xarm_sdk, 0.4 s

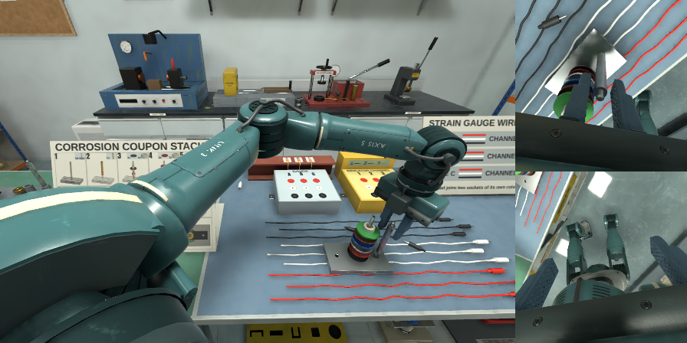R 335 -110 449, 0 0 -100, 0 -100 0, 110. L 534 65 127, -1 1 -100, -28 -96 -1, 25. Base. Head 44 34. Camera 93 61 501, 60 57 -56, 69 -72 0
right.set_servo_cartesian([335.0, -110.4, 449.4, -180.0, 0.0, 0.0])
right.set_gripper_position(850)
left.set_servo_cartesian([534.2, 65.5, 126.7, -179.5, 0.6, -16.5])
left.set_gripper_position(194)
base.move(0.0, 0.0, 0.0)
head.move(43.9, 34.1)

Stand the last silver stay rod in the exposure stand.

left.set_servo_cartesian([533.9, 76.0, 178.9, -179.5, 0.5, -16.0])
left.set_gripper_position(217)
